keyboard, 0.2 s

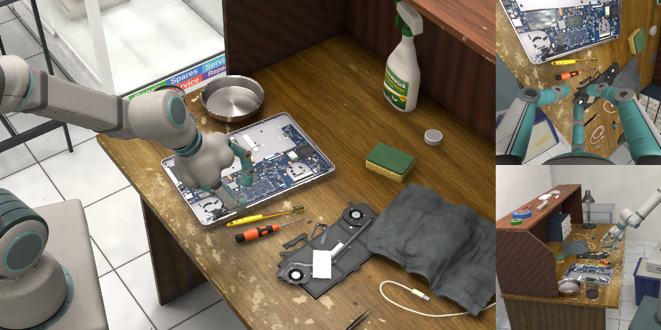R -56 1206 1107, 44 88 15, 88 -39 -29, 37, tips 0 -28 179, 24 14 179, -24 14 179. Camera 1361, -2 71 70, 100 3 0

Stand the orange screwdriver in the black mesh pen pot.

> a1 f12 s1 i5 e7
